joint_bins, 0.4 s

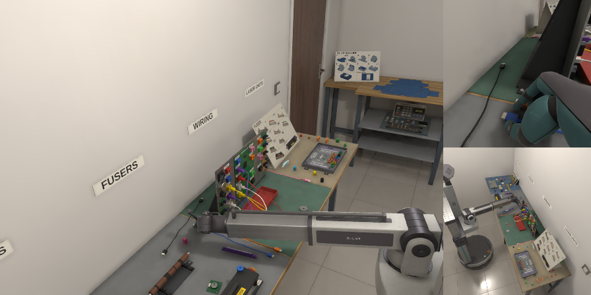R joints -6 84 295 -52 -69 136, 929 -56 877, 63 -14 -77, -22 -98 0, 6, tips 15 30 122, 15 66 123, 6 36 87, -9 32 79, -18 32 70. Torso joints 601. Base. Camera 315 1066 1964, 34 -81 -47, -94 -35 -6

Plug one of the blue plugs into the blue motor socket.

128 125 128 127 131 129 18 128 128 128 128 128 128 128 128 128 128 128 128 128 128 128 128 128 128 128
